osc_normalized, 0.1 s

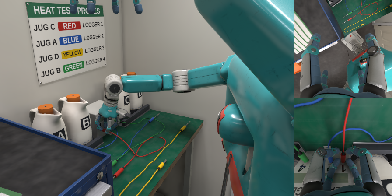R 579 -399 57, 23 -6 -97, 86 48 18, 28, tips 0 -21 123, 20 0 122, 0 21 122, -19 0 123. L 418 -37 543, 0 0 -100, 0 -100 0, 126, tips 0 73 123, 73 0 123, 0 -73 123, -73 0 123. Base. Camera 230 468 532, 18 -92 -34, -98 -19 0

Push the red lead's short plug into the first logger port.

[-0.037, 0.017, 0.039, 0.000, 0.001, -0.014, 0.27, 0.000, 0.000, 0.000, 0.000, 0.000, 0.000, 0.000, 0.000, 0.000, 0.000, 0.000, 0.000, 0.000, 0.000, 0.000, 0.000, 0.000, 0.000, -1.00, 0.000, 0.000, 0.000, 0.000, 0.000, 0.000, 0.000, 0.000, 0.000, 0.000, 0.000, 0.000, 0.000, 0.000, 0.000]
